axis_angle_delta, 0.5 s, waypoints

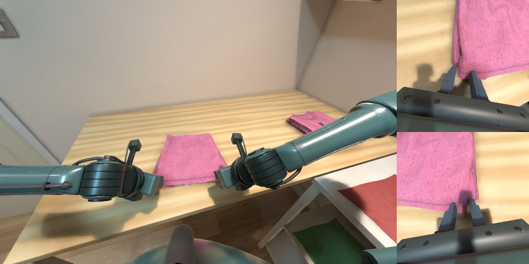R 385 -116 799, 51 18 -84, 33 -94 0, 28. L 382 106 798, 50 -21 -84, -36 -93 2, 29. Base. Camera 114 -8 1203, 78 -7 -63, -9 -100 0

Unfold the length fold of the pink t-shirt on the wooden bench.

right position: -0.2 0.4 -0.2; rotation: -0.98 0.20 0.01 0.7; gripper: 1.6
left position: -0.2 -0.4 -0.4; rotation: 0.15 0.54 0.83 0.2; gripper: 1.7
base: 0.0 0.0 0.0
